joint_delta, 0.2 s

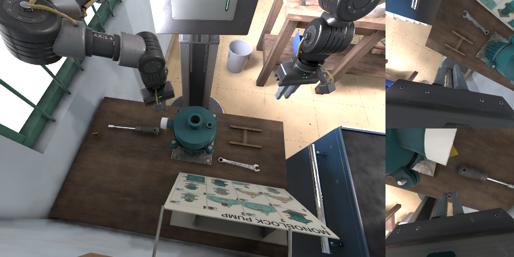R joints 99 19 -119 133 -65 -10 -4, 364 -159 124, 0 0 -100, 41 -91 0, 12. L joints 127 38 -119 133 -67 17 8, 406 257 281, 0 0 -100, 12 -99 0, 18. Torso joints 782. Base. Camera 770 -37 758, -45 1 -89, -1 100 1

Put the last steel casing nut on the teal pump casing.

R558458545476498588472488 L499500500500500499500500 T501 B500500500
